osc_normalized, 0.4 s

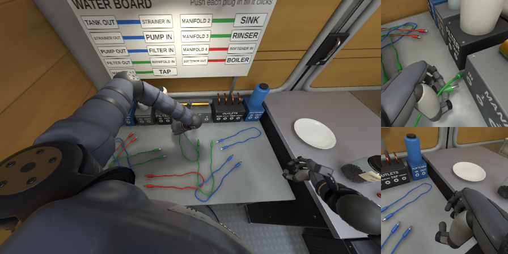R 420 -241 203, 18 47 -86, 93 -36 0, 14, tips 17 26 107, 17 67 107, 6 44 74, -10 40 66, -22 39 60. L 513 285 45, 44 9 -89, 46 -88 14, 3, tips 18 -34 107, 18 -59 108, 7 -45 63, -10 -43 56, -22 -42 51. Base. Head 25 54. Camera 116 30 702, 53 25 -81, 42 -91 0

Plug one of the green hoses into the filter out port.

[0.000, 0.000, 0.000, 0.000, 0.000, 0.000, 0.71, 0.000, 0.000, 0.000, 0.000, 0.000, 0.000, 0.000, 0.000, 0.000, 0.000, 0.000, 0.000, 0.000, 0.000, 0.000, 0.025, 0.013, -0.016, -0.001, 0.004, 0.000, 1.00, 0.000, 0.000, 0.000, 0.000, 0.000, 0.000, 0.000, 0.000, 0.000, 0.000, 0.000, 0.000, 0.000, 0.000, 0.000, 0.000, 0.000, 0.000, 0.000, 0.000]
